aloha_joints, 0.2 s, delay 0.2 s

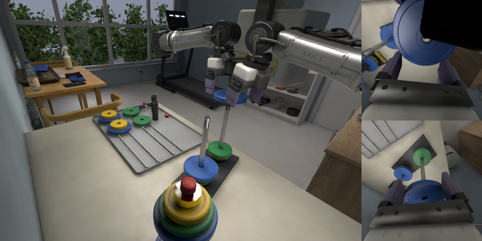R joints 84 6 -80 113 86 -94 22, 356 94 279, 1 13 -99, -99 11 1, 83. L joints 80 56 -72 135 95 -93 -16, 366 201 283, -1 -14 -99, -100 8 0, 83. Torso joints 384. Base. Camera 799 540 479, -47 -74 -48, -86 51 6
[1.396, 0.986, -1.251, 2.353, 1.665, -1.631, -0.288, 0.88, 1.466, 0.106, -1.391, 1.973, 1.495, -1.644, 0.386, 0.88, 0.384, 0.000, 0.000, 0.000]

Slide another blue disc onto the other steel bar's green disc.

[1.362, 0.976, -1.259, 2.356, 1.640, -1.584, -0.300, 0.84, 1.445, 0.098, -1.399, 1.968, 1.452, -1.602, 0.374, 0.84, 0.384, 0.000, 0.000, 0.000]
